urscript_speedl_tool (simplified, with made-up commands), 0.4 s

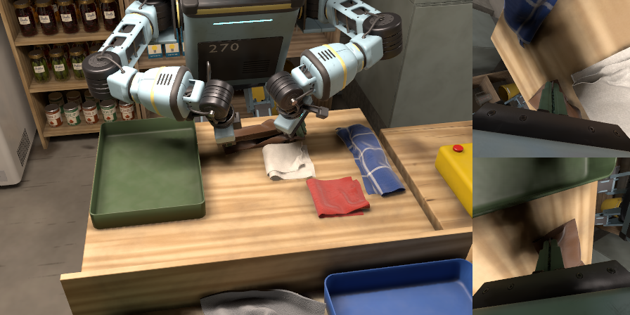R -33 802 1087, 10 90 43, -13 -41 90, 2. L 168 799 1122, 29 87 40, -57 49 -66, 2. Base. Camera 832, -1 62 78, 100 1 0

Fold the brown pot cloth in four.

right: speedl(in_tool([0.001, -0.007, 0.008, 0.00, 0.00, 0.00]), a=5)
right: rq_move(248)
left: speedl(in_tool([0.002, 0.007, 0.009, 0.00, 0.00, 0.05]), a=5)
left: rq_move(255)
set_base([0.000, 0.000, 0.000])
